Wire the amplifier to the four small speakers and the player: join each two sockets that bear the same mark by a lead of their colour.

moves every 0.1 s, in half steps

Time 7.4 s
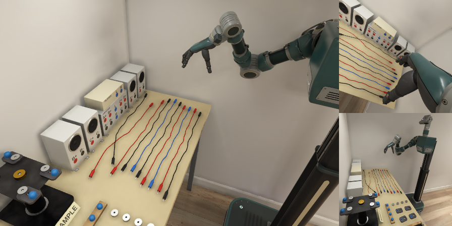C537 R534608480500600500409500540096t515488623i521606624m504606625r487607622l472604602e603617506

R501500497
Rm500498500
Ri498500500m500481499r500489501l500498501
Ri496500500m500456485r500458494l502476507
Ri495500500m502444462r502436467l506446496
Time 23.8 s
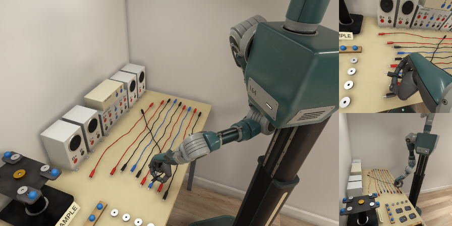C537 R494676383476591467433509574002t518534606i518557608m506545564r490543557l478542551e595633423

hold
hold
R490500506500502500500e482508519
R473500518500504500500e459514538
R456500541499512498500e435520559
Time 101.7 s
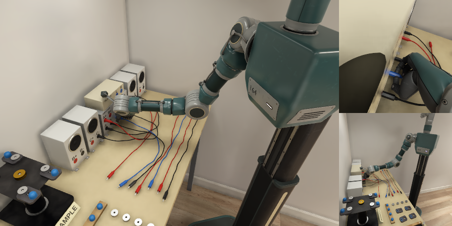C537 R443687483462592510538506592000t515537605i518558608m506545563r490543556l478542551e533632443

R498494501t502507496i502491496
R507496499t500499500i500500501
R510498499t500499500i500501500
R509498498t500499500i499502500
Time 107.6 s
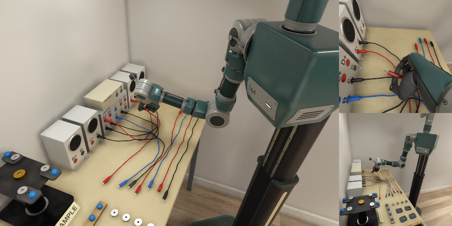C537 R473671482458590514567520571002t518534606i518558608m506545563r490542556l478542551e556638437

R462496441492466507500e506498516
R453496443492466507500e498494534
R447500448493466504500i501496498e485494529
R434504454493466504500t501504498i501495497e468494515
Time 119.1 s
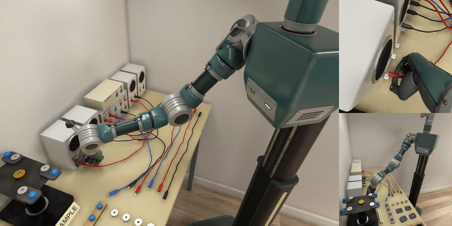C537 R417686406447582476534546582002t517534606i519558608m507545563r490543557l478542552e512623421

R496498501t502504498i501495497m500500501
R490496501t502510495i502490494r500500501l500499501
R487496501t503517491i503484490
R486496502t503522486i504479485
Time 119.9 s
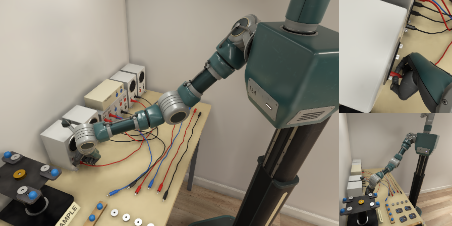C537 R414686406448582476534546582000t517536605i518558607m507545563r490542557l478542551e508620419

R481494506
hold
hold
hold
R494496502t504520488i505479486
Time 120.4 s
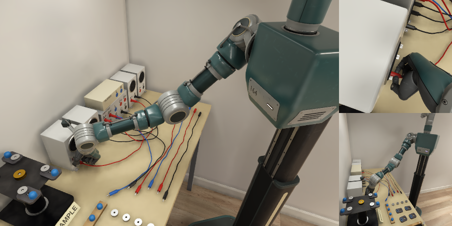C537 R414686406448582477535546582000t516537605i518558607m507545563r490543556l478542551e508620419

R503498500t501507496i501492496
R504498499t500499500i500501500
R506496500
R508490501t500498500i500502500
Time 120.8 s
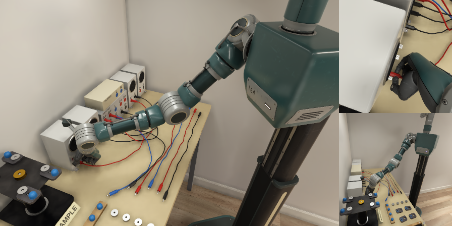C537 R414685407447581477534546582002t516535605i518559608m507545563r490543556l478542551e509621420

R517484501t500497500i500502500
R539480493502492499500t500494501i499505500m500500502r500499501l500499501
R564478482506482498500t501496501m500499506r500500503l500500503e547534530
R581478475513466497500m500498507r500499504l500499504e559538541
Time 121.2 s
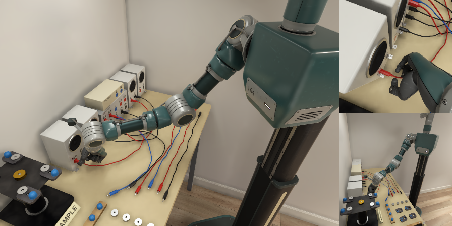C537 R423681405450583475528543586009t517530606i518564608m507544566r490543558l478541553e516626424

R590480472519452497500i500501500m500499507r500497505e562534547
R587486475521444497500m499500506r500498506l501498504e559526552
R581492477523442499500
R576496481524440500500l501499503
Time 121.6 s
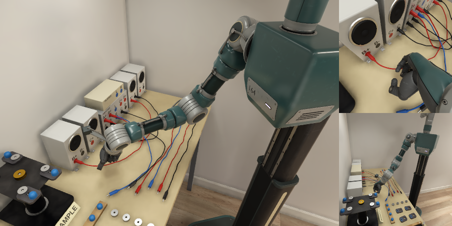C537 R441679400462588471492528596009t517530606i518565608m506543573r490541564l478539558e528632434

R576500481524440503500m500500501r500500502
R575504483521442506500l500500502
R578510483521442509500e540494571
R581516483519442510500
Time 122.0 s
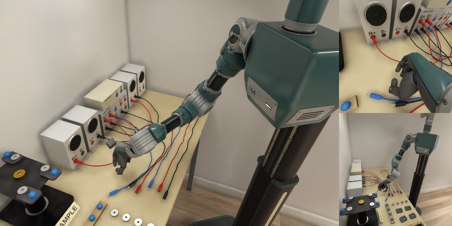C537 R456680396471591471452512587009t517530606i518565608m506543574r490540566l478539560e538633447

R583522483518442511500
R582528482513450512500
R578530483510460512500
R559526486507476508500
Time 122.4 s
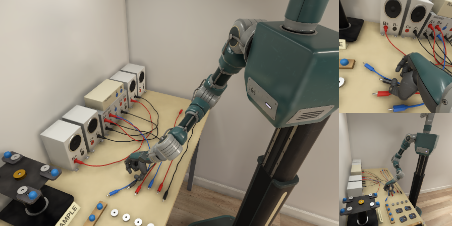C537 R472686393473592471426499567009t517530606i518565608m506543574r490540566l478539560e547631458

R539520490503490503500e513498512
R518512493
R506504498
hold
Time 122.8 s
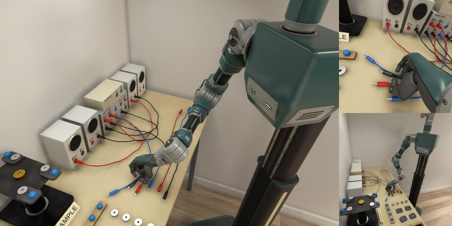C537 R476688392473592471425499566009t517530606i518565608m506543574r490540566l478539560e549631460

hold
R495514504500498500500
R491526508
R492530507
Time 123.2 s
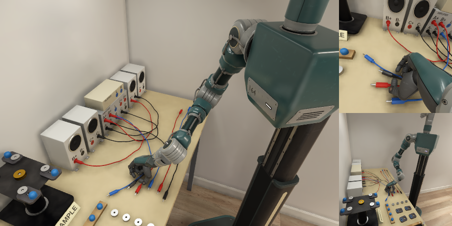C537 R474692393473592471424499565009t517530606i518565608m506543574r490540566l478539560e549631460

R497524500
R496516493
R492506488t500499500
R490502482
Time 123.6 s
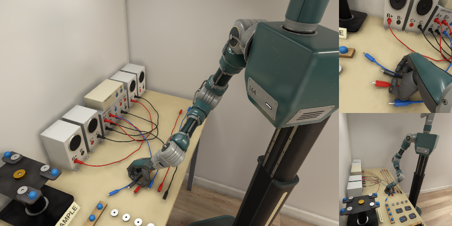C537 R473694392473592470424499565009t517530606i518565608m506543574r490540566l478539560e548631458

R490502482t500499501
R495502488
hold
Rt500499501
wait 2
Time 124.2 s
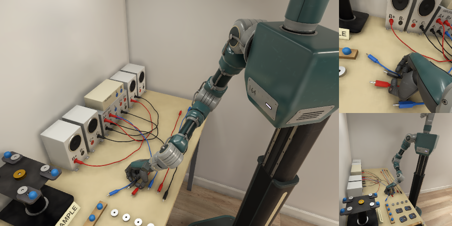C537 R471694390473592470424499565010t518529606i518565608m506543574r490540566l478539560e547632456

Rt500499501
hold
Rt500501501i500498500
R500502497t500505500i501495500
R500502497500500500500
R500502497i501495500
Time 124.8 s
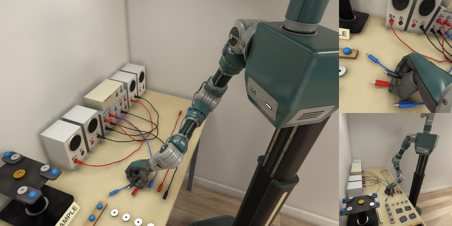C537 R471694390474592470424499565005t518532606i518561608m506543574r490540566l478539560e547632456

Rt499500500i500495500
Rt499497500i500495500
R502500499i500494499
R503492497i501494499
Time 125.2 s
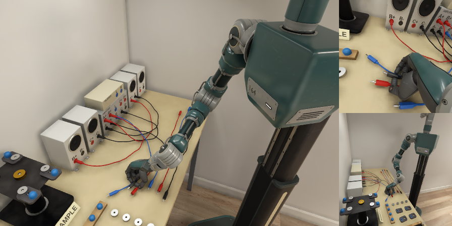C537 R471694390473592470424499565005t518530606i518558609m506543574r490540566l478539560e547632456

R503480497i501494499
R497462503497510497500i501494499e494496505
R489450509496520495500i501493498e489498499
R476446515495528494500t500502500i500497498
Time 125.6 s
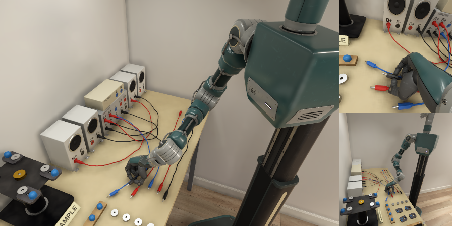C537 R470688391473592471429502570005t518529607i519554610m506543574r490540566l478539560e546632456

R469454519492534494500t500506498i501494495m500500499r500500499l501500499
R463466524491536492500t501510496i502490493m500500497r500500497l501500497
R461478526491538492500t501510495i503488492
R460486527489538494500i503487492m500500497r500500497
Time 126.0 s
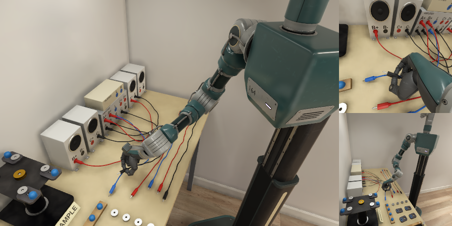C537 R463680396471591472448510585001t518533606i518555610m506543571r490540564l479539557e543633451

R461492526489538494500t500508496m500500497r500500497l501500498e481502475
R461498526489536496500m500500497l501500498e478500474
R462500523489536496500m500500497r500500497l500500498e478502471
R463502521489536496500m500500497r500500497l500500498e478504469
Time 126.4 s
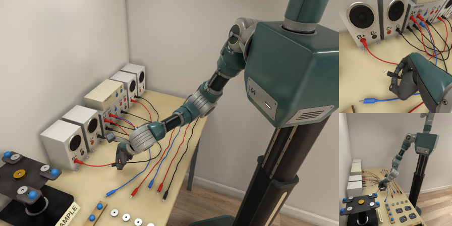C537 R454680401467590472472519594001t519534606i518555610m506543568r490540561l479539555e539634446

R460500521487538498500e477502467
R459502523489538499500m500500497r500501497l500501498e475498468
R459504523489538499500
R457506521487536501500
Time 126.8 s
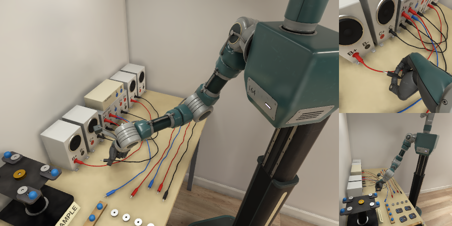C537 R445680406461588474499528596001t519534606i518555610m506544565r491541557l479540553e534633439

R455508521489536502500m500501498r499501499l500501499
R452510521489536502500
R449512523490536504500
R447514522490532504500r500501499l500501499
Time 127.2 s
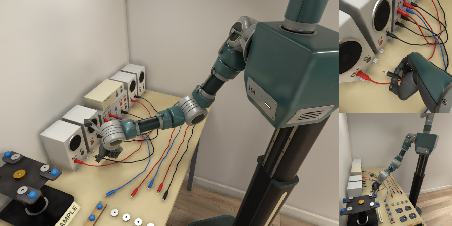C537 R435683411453585477522536591001t519534606i518555610m506545563r490542557l478541552e527632432

R452514521493524504500
R462512514497514503500
R474508512
R487502506
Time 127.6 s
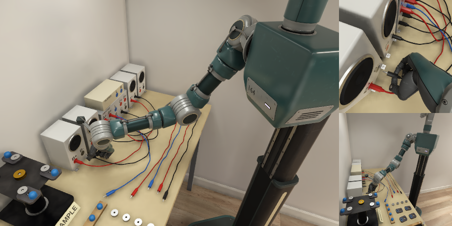C537 R426686415450584480532540586001t519534606i518555610m506545563r490542556l478542551e520629428

R497498503500500500500
hold
R503498497
hold
R497500500499502498500
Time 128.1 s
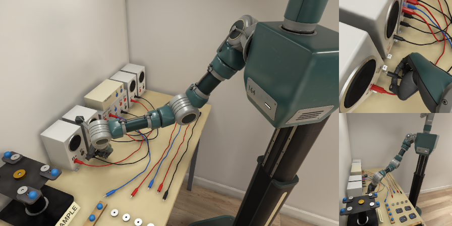C537 R425686415450584480532540586001t519534606i518555610m506545563r490542556l478542551e520628428

R494502502496504495500
R491502502496504495500
R491500502
R494498502
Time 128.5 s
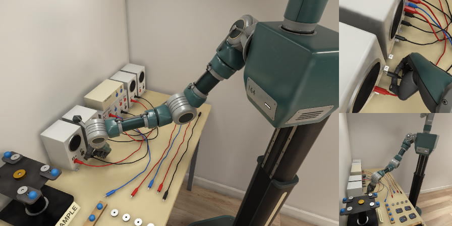C537 R423686416451585480535541584001t519534606i518555610m506545563r490542556l478542551e517627427

R496496501
hold
hold
hold
R496498501t500511494i503484490m500500501
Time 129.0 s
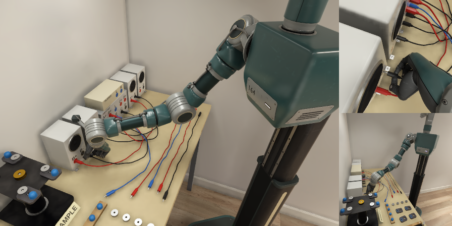C537 R422686416451585480535541584001t518534606i518555610m506545563r490542556l478542551e516626427

R490496504t502520488i506477482r500500501l501499501
R485496505t504527481i508471473
R484494506
R484496506t504528480i508471473r500501499l500500499
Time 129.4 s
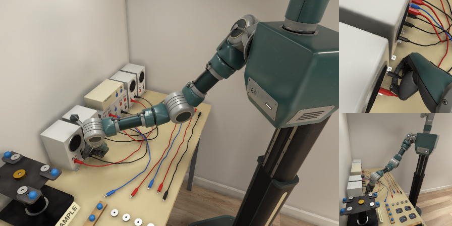C537 R421686417452585479535540584000t518535606i518555609m506545564r490542557l479541552e514625426

R482494507m500501499l500501499
R478494508t505526481i508470473
R475494508
hold
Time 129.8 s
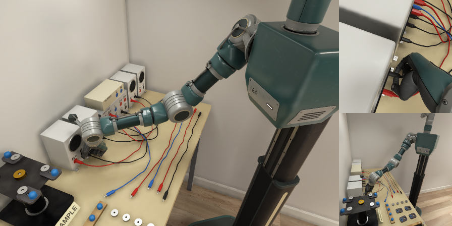C537 R419686417452585480536540584000t515536605i518556609m506545563r490543556l478542551e512623425

hold
hold
R498496501t503514492i504482489
R507498499t500500499i500499500
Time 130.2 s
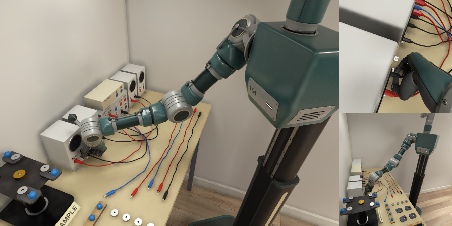C537 R419686417451585480535541584000t515536605i518557609m506545563r490543556l478542551e512623425

R510498499t500499500i500501500
R510498499t500498499i500501499
R511492501t500498499i500501499e503502513
R518484500t500498499i500502499
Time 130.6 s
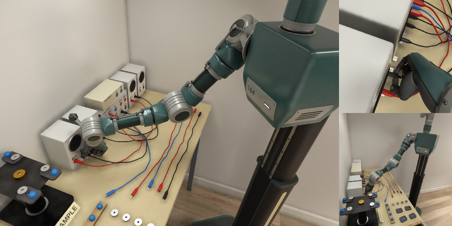C537 R420685418451585480535540584004t516533605i518559609m506545563r490543556l478542551e514624427

R539476493503492500500t500493501i499508499m500499504r500498504l500498502
R558474481504484499500t501495501i499506499m500498507r500499504l500499503
R577476473509468498500t502498501m500498507r500498507l501498506
R584478469511454498500t502501501m500499507l500500504
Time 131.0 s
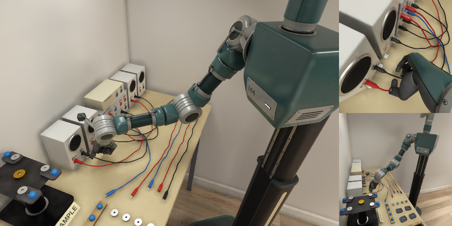C537 R432680414456586476522536591011t517529606i517565608m506543570r490541561l479540555e523630432

R586484471514446498500m500500505r500500504l500500502
R580488473514444501500i500499500r500500502l500500502e557512562
R573492474515442503500r500500502e549504566
R570496477515442503500m500500501e545498567
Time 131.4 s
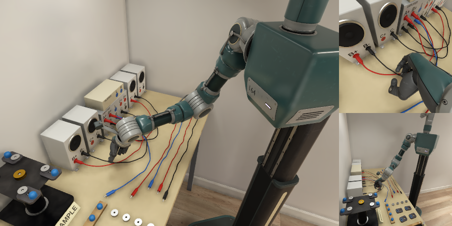C537 R448678408466589470484526595010t518529606i517565608m506543574r490541565l478540558e536633444

R568500475514442504500r500499502l500500501e542492564
R567502476514442507500
R568506478512442508500
R568508478511442509500l501499501
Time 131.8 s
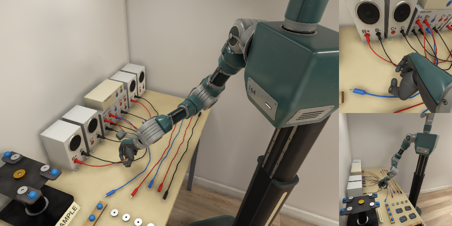C537 R462679403476591467446515582009t518530606i517565608m506543574r490540566l478540559e544631457

R570510477511442509500e531474566
R571512475510442512500e525470563
R574518473509444513500e527470559
R579522472506446513500e528472550
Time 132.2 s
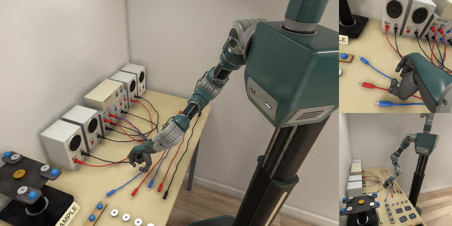C537 R477682398482592465416504555009t518530606i517565608m506543574r490540566l479539559e550626469

R581526472505452512500e527476540
R576526474502462509500
R558524479501478504500
R538520486
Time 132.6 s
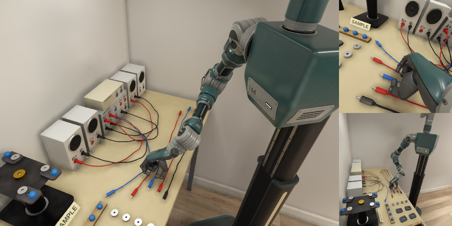C537 R490687393485592463406499534009t518530606i517565608m506543574r490540566l479539559e556622474

R519512491500498500500
hold
hold
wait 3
R499500498
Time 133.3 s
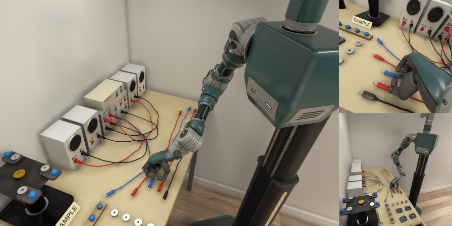C537 R492688393486592463406499534009t518530606i517565608m506543574r490540566l479539559e557623474

hold
hold
hold
R496512501
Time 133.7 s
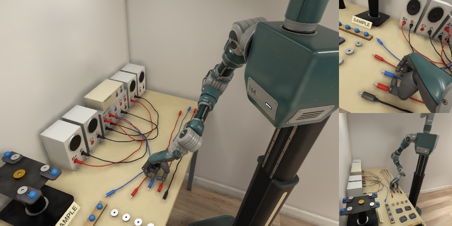C537 R491689393486592463406499534009t518530606i517565608m506543574r490540566l479539559e557623474

R490524504501502502500
R491528502
R497524497
R498516489
